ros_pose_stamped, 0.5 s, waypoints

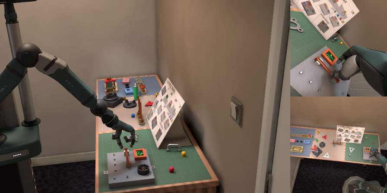R 167 575 114, 7 -3 -100, 10 99 -2, 17, tips 15 24 124, 16 70 125, 6 44 74. Base. Camera 1433 243 867, -88 30 -36, 34 94 -4
pose: {position: {x: 0.1668, y: 0.5753, z: 0.1138}, orientation: {x: 0.052, y: 0.998, z: -0.011, w: 0.035}}
gripper: {position: 0.0174}
thumb: {thumb_x: 0.0152, thumb_y: 0.0243, thumb_z: 0.1243}
index: {index_x: 0.0155, index_y: 0.0699, index_z: 0.1251}
middle: {middle_x: 0.0065, middle_y: 0.0435, middle_z: 0.0742}
base: {forward: 0.0000, left: 0.0000, turn_left: 0.000}

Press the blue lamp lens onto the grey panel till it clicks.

pose: {position: {x: 0.1668, y: 0.5753, z: 0.1258}, orientation: {x: 0.052, y: 0.998, z: -0.012, w: 0.036}}
gripper: {position: 0.0181}
thumb: {thumb_x: 0.0154, thumb_y: 0.0244, thumb_z: 0.1243}
index: {index_x: 0.0154, index_y: 0.0701, index_z: 0.1251}
middle: {middle_x: 0.0064, middle_y: 0.0435, middle_z: 0.0745}
